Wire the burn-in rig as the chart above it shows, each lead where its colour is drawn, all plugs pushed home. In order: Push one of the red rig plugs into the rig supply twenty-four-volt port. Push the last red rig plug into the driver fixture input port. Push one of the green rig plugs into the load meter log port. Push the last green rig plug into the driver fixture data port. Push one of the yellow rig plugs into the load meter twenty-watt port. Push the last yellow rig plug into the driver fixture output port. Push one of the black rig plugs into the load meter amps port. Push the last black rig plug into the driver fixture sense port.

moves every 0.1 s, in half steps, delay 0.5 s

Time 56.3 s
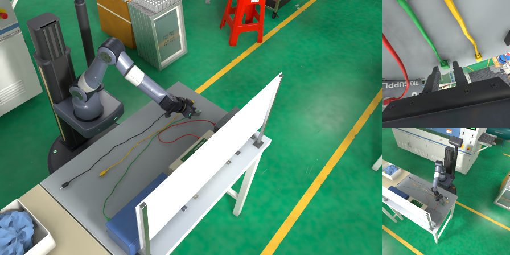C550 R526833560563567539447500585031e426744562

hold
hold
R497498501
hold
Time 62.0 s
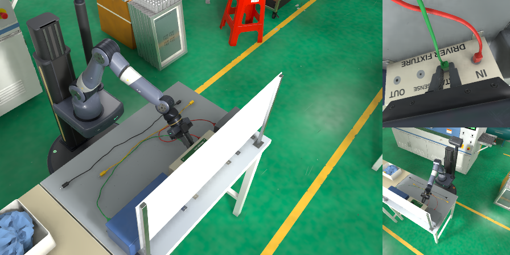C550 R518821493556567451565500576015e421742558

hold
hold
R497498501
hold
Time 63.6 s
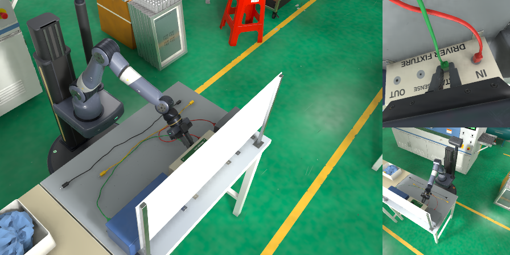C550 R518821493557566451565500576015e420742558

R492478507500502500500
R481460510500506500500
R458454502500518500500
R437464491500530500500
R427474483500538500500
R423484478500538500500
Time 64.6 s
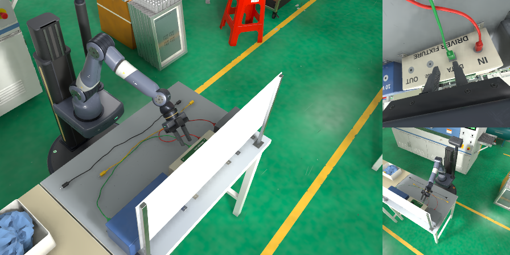C550 R510813493550566444574500567031e414738562

R421498473499538502500
R420500472499538502500
R420502472500538500500
R420504475500538500500
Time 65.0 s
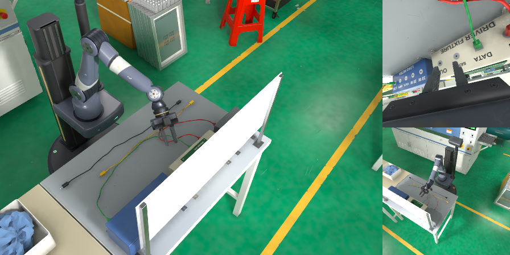C550 R493811488533566433590499543031e408735565

R420506475502538501500
R420508475502538501500
R423510474500538500500
R422512476500538500500
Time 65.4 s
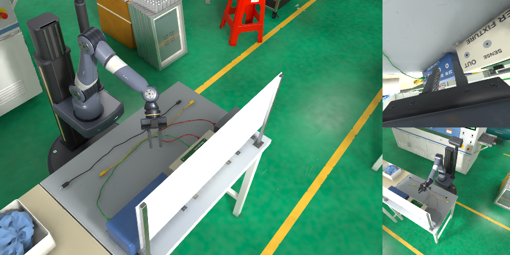C550 R476810482511567427599500515031e405734565

R422516476500538500500
R424518477500538500500
R424520477500538500500
R426522480500536500500
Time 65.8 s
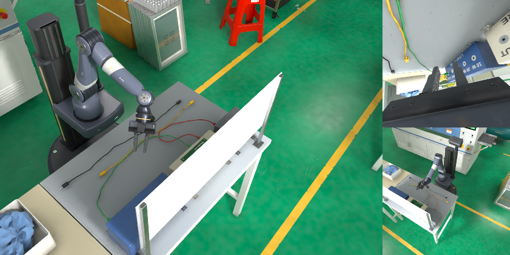C550 R457812476488568427599500483031e404734562

R434522482500532500500
R446522486500526500500
R458518489502516501500
R468512492502508501500
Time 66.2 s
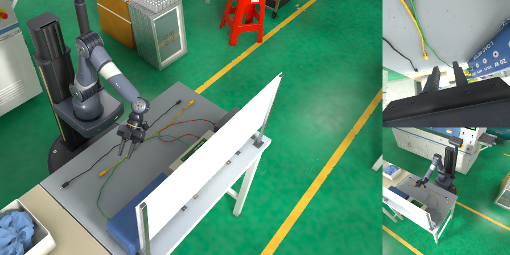C550 R442815471470568433591500459031e404735559

R484506496500502500500
R496502500
hold
hold
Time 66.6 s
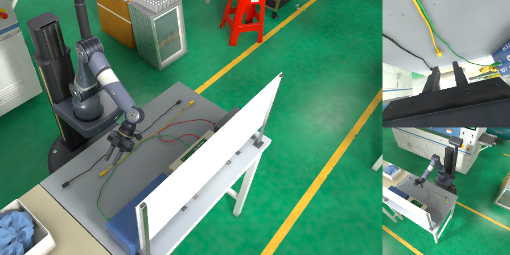C550 R428820467455568442579499438031e405737554

hold
hold
hold
R499500502
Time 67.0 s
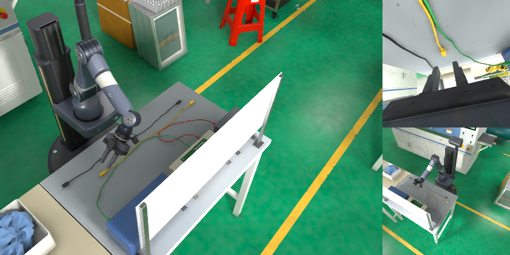C550 R424822466453568444576500436031e404737552

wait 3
R494508494
R488520489
R485534485499500502500
R487540486
R491536491
R494526494
R496516498
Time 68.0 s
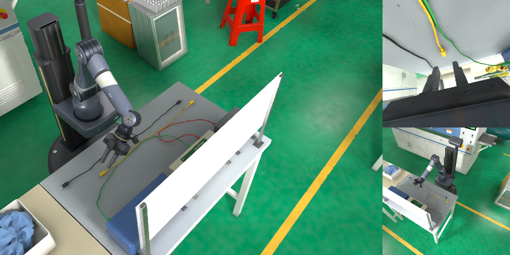C550 R423823466453568444577500436031e404737552

R498508499
hold
hold
R499498502500500500469
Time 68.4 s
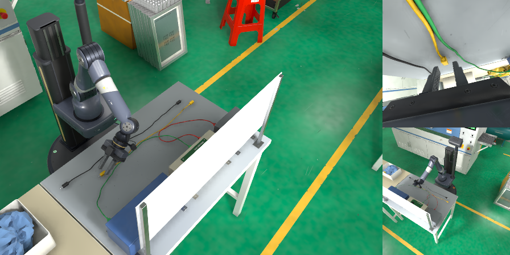C550 R421831463452568444576500436031e407740547

hold
hold
hold
hold
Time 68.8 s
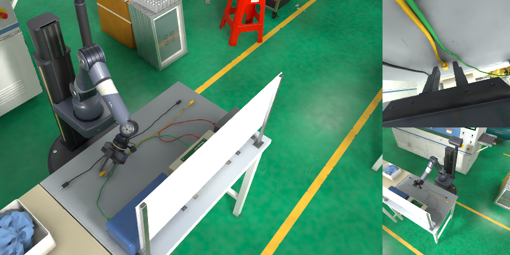C550 R421834462452568444576500436031e407741546

hold
hold
hold
R504486497500498500500
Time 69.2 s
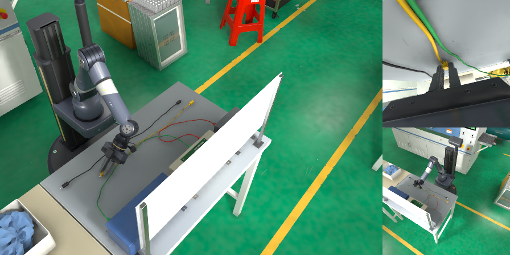C550 R421833462452568444576500436012e407741546

R511472492500492500500
R519466490498480499500
R522468489498470499500
R526470487500464500500
R529472484501462498500
R532476483501462498500
R532480483500462500500
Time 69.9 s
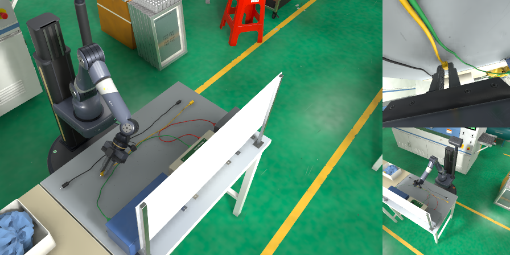C550 R422830461455568442579500439012e406739548

R535484482500462500500
R536488481500464500500
R536490481500464500500
R537494482501462498500
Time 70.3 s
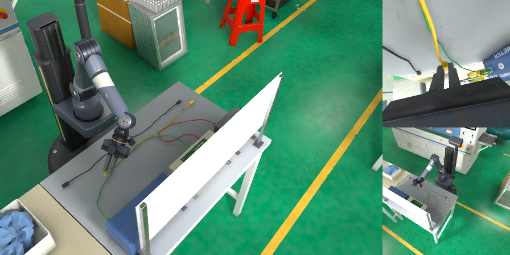C550 R429823458473568432593500463012e401736553

R537494482501462498500
R537496482500462500500
R537498482500462500500
R537500482501462498500
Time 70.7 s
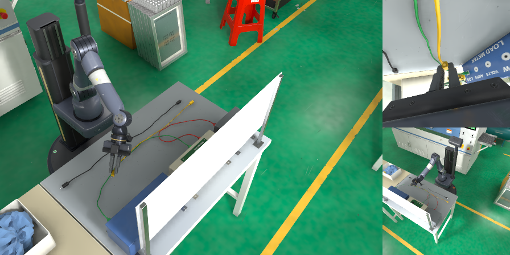C550 R436820454492568427599500490012e399735554

R538498480501462498500
R537500482500462500500
R537500482500462500500
R536500481500462500500
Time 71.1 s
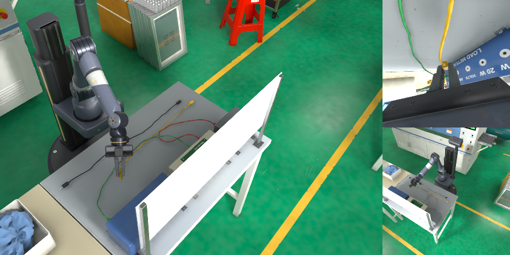C550 R444819450511568427599500515012e398735553

R537502479500460500500
R537502479498462499500
R532502483499466497500
R527500485499472497500
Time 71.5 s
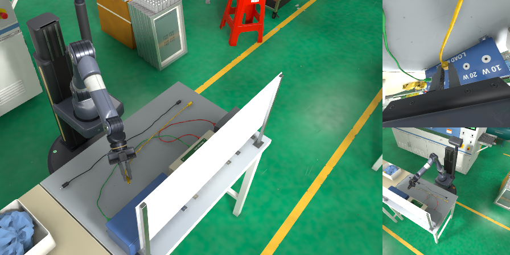C550 R453819445533568435589500545012e398738546

R521502486498480499500
R516504488500490500500
R508502493500496500500
hold
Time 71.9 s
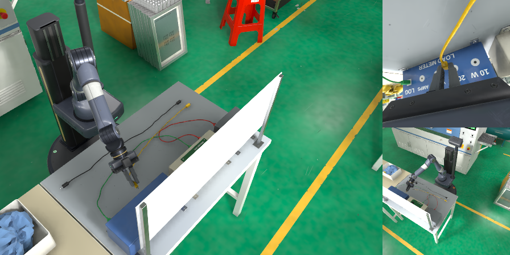C550 R461820440549568446574500567012e399742538

R499496502
hold
hold
hold
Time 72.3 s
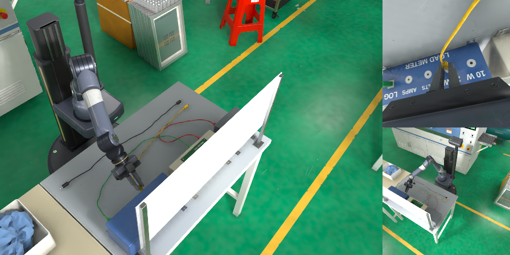C550 R465821437556568452565500576012e401745534

hold
R502498501
R505498498498500499500
R506500497
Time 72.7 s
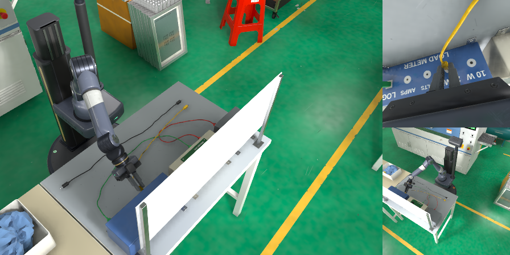C550 R465821437556568452565500576012e401745534

R505500496
R505498496
R505498496
R505498496
R508500493
R509500491
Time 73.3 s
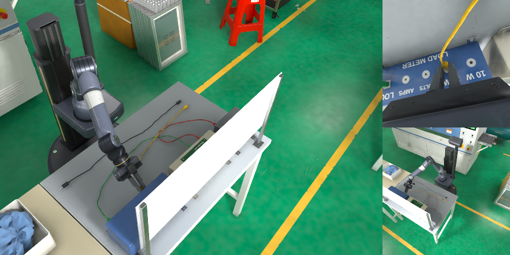C550 R467821437557567452565500576012e401745534

R512500491
R513500489
R517500486
hold
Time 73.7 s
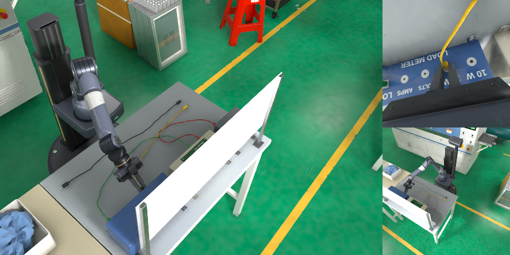C550 R468821436556567452565500576012e402746533

R512500491
hold
hold
R505500496
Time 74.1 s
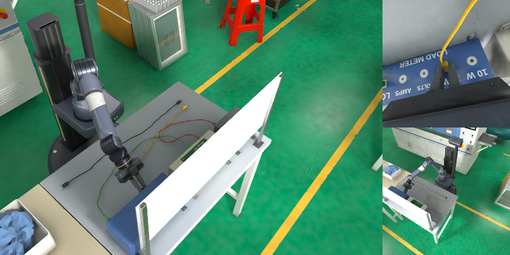C550 R469821435556568453565500576012e403747532

R500500500
R498500504
R495500504
hold
R495498504500500500500
hold
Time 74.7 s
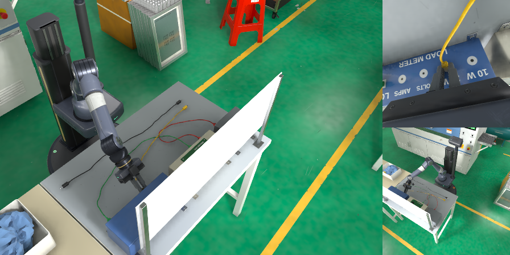C550 R469821435556568452565500576012e403747532

hold
R499498502500500500500
hold
hold
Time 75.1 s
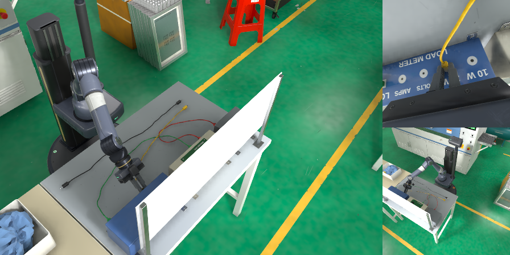C550 R469821435557567451565500576012e403746532

hold
R496498503500500500519
hold
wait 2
R500498500
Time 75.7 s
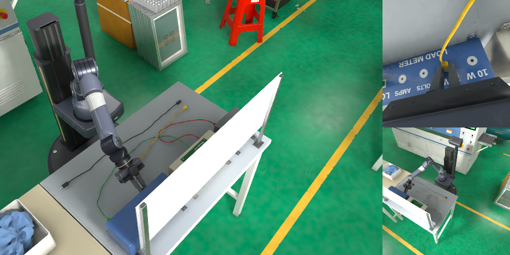C550 R469821435557566451565500576012e403747532

hold
hold
R492480507500498500500
R488462518500496500500
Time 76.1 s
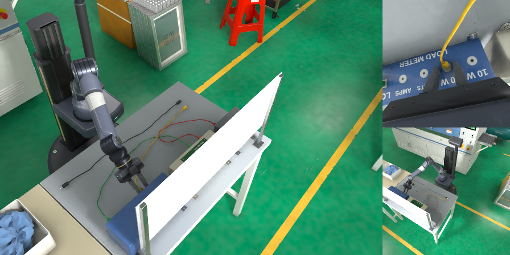C550 R469821435557567451565500576031e402746532

R495458547500484500500
R510462578500470500500
R521472596500466500500
R528484599500464500500
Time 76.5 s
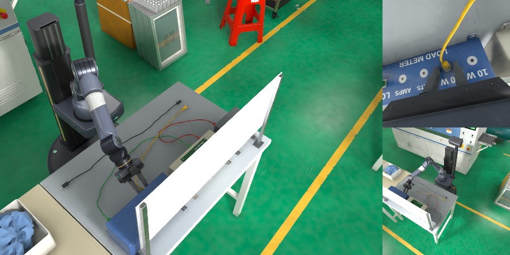C550 R469820435557567452565500576031e402746532

R531492601503462499500
R531494601503464499500
R531496601500464500500
R533496602500464500500
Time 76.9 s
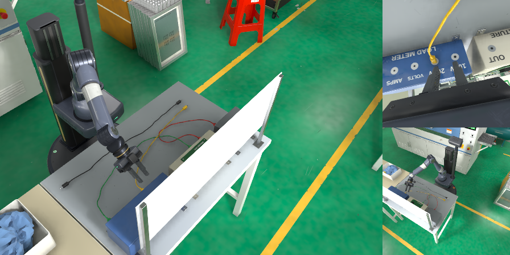C550 R470812450564567462550501586031e398740542

R532496600502464501500
R534498601502462501500
R534500601501462498500
R532502600501464498500
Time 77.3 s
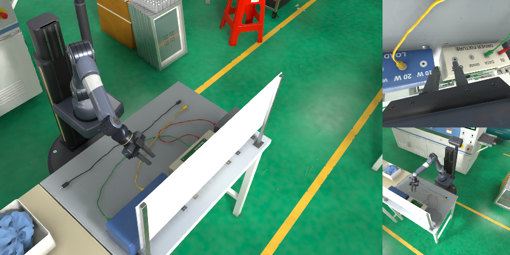C550 R476810469571567479528500596031e397737547

R529502600500464500500
R530504599500464500500
R530508599502464501500
R530508599502464501500
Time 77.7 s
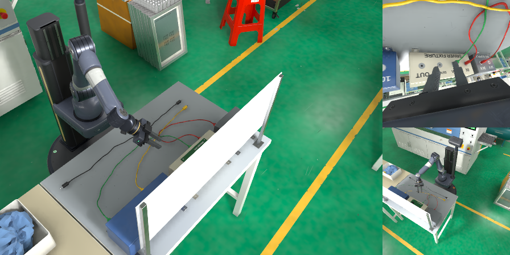C550 R485810494574567502498500600031e397735555

R529510598500464500500
R529512600501464498500
R529514598503464499500
R527516597500464500500
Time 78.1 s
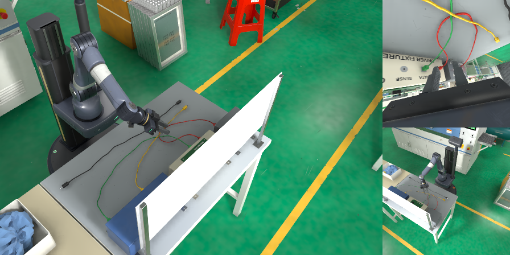C550 R492812515571567521471500596031e400734558

R527520597500464500500
R527522597500466500500
R521522582500470500500
R517520569500476500500
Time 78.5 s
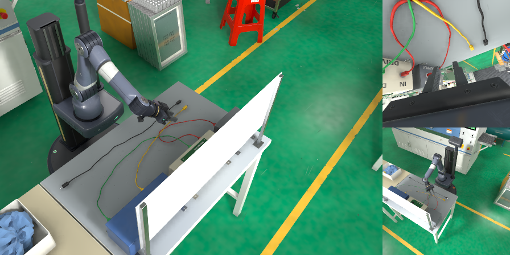C550 R499814537562567540446500584031e404735560

R513514548
R508508532501496498500
R503504515
hold
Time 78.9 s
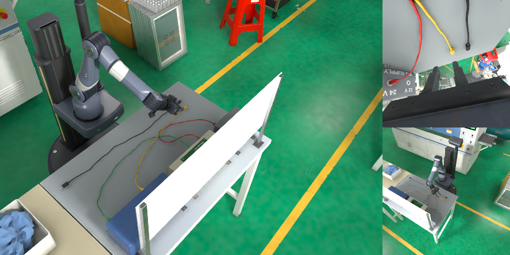C550 R504819555552568553429500570031e410736562

hold
hold
hold
R504508505
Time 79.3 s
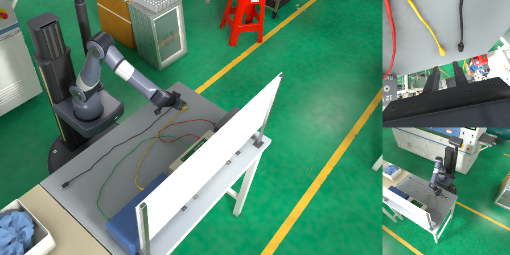C550 R507822565547567557423500564031e415738563

R509520509500502500500
R512534511502504501500
R510542510
R508536507
R503524504
R499514502
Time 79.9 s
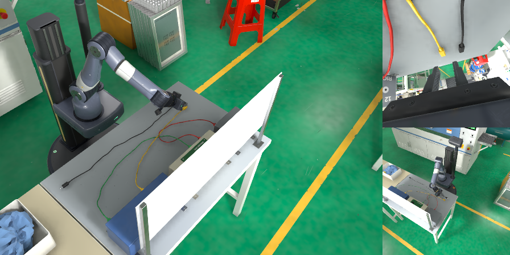C550 R508824566547567557423500564031e416739563

R499508502
hold
hold
R498498499500500500469
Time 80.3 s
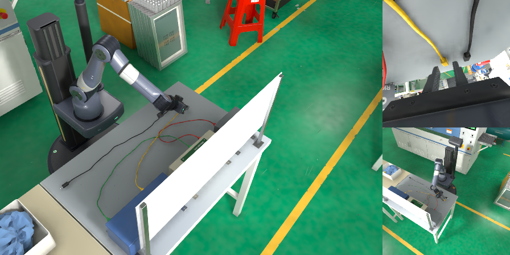C550 R510831568548567557424499565031e420741562

hold
hold
hold
hold
hold
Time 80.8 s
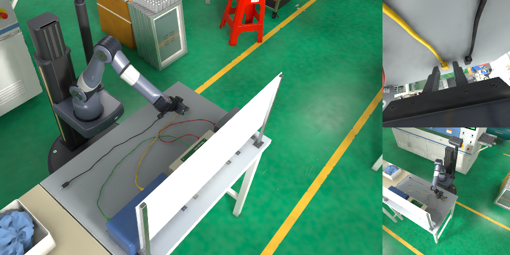C550 R510833568548567556424499565031e422742562

hold
hold
R494482490500504500500
R490466476500508500500
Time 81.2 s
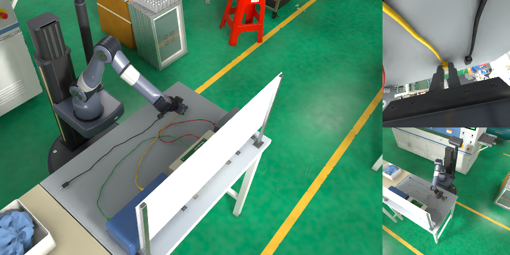C550 R510833568548567556424499565012e422742562

R485452460498520499500
R482446445498532499500
R478448436500536500500
R478456428500538500500
R476464423500538500500
R474470422500538500500
